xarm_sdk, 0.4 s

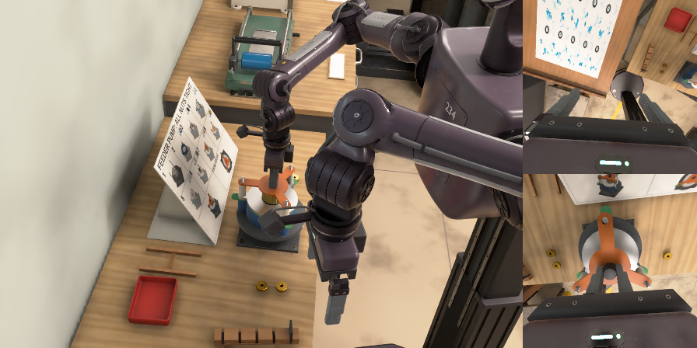R 371 -325 182, -1 0 -100, -26 -97 0, 23. L 415 297 541, 0 0 -100, 0 -100 0, 110. Base. Camera 611 836 1245, -13 -74 -66, -99 14 4
right.set_servo_cartesian([371.0, -325.2, 182.4, -180.0, 0.3, -15.1])
right.set_gripper_position(175)
left.set_servo_cartesian([414.8, 297.1, 541.4, -179.9, 0.1, 0.0])
left.set_gripper_position(850)
base.move(0.0, 0.0, 0.0)

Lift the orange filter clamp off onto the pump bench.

right.set_servo_cartesian([372.0, -324.4, 206.3, -179.7, 0.2, -15.1])
right.set_gripper_position(0)
left.set_servo_cartesian([415.1, 297.5, 541.2, -180.0, 0.1, 0.0])
